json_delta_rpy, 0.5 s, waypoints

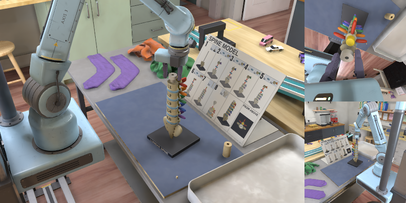R 476 -100 313, 0 0 -100, 63 -78 0, 39. Base. Camera -48 -874 871, 39 72 -58, 87 -49 -2

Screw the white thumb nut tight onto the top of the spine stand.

{"arm": {"position": {"x": 7.1, "y": 15.8, "z": 0.3}, "rotation": {"roll": 0.0, "pitch": -0.1, "yaw": 57.5}}, "base": {"forward": 0.0, "left": -0.3, "turn_left": 0.0}}
